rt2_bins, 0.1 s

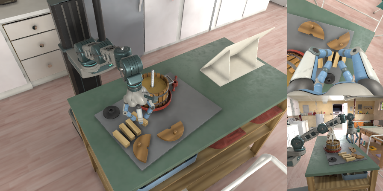R 770 -63 1050, 17 1 -99, -44 -90 -8, 35, tips 0 -27 158, 27 0 158, 0 27 157, -27 0 157. Base. Camera 1309 -404 1832, -58 39 -71, 57 82 -1

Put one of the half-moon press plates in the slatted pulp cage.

0 128 128 128 128 128 128 200 128 128 128 128 128 128 128 128 128 128 128 128 130 128 124
